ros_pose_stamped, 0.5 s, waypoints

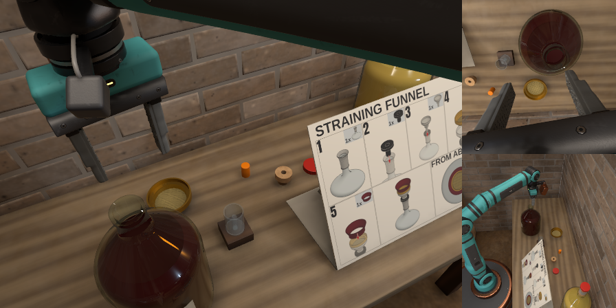R 527 266 369, 0 0 -100, 0 100 0, 66. Camera 236 294 619, 63 -34 -70, -54 -84 -7
pose: {position: {x: 0.5274, y: 0.2662, z: 0.3685}, orientation: {x: 0.000, y: -1.000, z: 0.001, w: 0.002}}
gripper: {position: 0.0662}

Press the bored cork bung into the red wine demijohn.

pose: {position: {x: 0.5739, y: 0.1163, z: 0.2476}, orientation: {x: -0.064, y: -0.993, z: -0.007, w: 0.102}}
